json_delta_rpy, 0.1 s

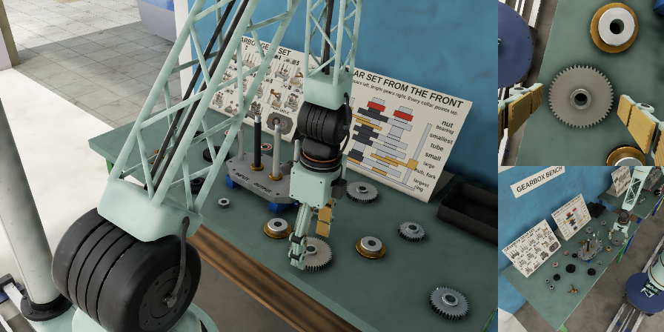R 529 50 37, 0 0 -100, 98 18 0, 121. Camera -160 -394 798, 61 57 -55, 69 -73 0

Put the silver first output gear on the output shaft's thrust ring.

{"arm": {"position": {"x": 0.8, "y": 0.0, "z": -4.4}}}
